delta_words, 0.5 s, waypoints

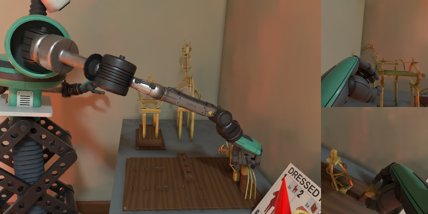R 299 420 844, 5 99 16, 100 -6 4, 22, tips 15 21 124, 15 73 126, 6 43 74, -10 40 66, -21 39 60. L -280 303 1413, 84 33 -43, -52 74 -43, 13, tips 15 -33 124, 21 -61 125, 4 -61 125, -12 -62 122, -28 -63 109. Base. Camera 524, 1 26 97, 100 -4 0

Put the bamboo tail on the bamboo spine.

R down 6 near 1 tipaway 0 close 8t500505500i500494500m500500500r500500500l500500499 L right 0 tipaway 0 open 1t500500500i500500500m500500499r500501500
